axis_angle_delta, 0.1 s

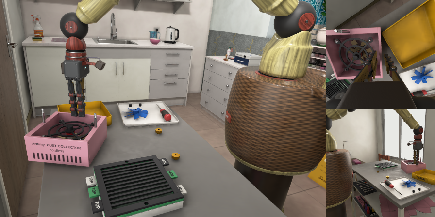R 767 88 106, 0 0 -100, -8 -100 0, 23. Camera 510 848 434, -4 -93 -37, -100 2 7

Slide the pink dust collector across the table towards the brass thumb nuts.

position: -0.1 0.0 -1.0; rotation: -0.19 -0.98 0.05 0.1
